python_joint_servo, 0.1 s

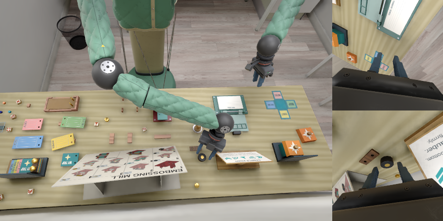R joints 81 -8 -103 64 -123 84 -71, 858 283 840, 44 -24 -87, 48 87 0, 53. L joints 67 97 -80 131 -115 73 -40, 524 580 955, 25 18 -95, -95 -15 -28, 32. Torso joints 695. Base. Camera 1026 57 1722, -42 5 -91, 5 100 4
right.servo_j([1.411, -0.146, -1.793, 1.124, -2.149, 1.465, -1.246])
right.gripper.move(0.053)
left.servo_j([1.168, 1.701, -1.397, 2.293, -2.006, 1.274, -0.702])
left.gripper.move(0.032)
torso.move(0.695)
base.move(0.000, 0.000, 0.000)

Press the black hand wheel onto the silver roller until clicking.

right.servo_j([1.395, -0.152, -1.803, 1.098, -2.156, 1.448, -1.246])
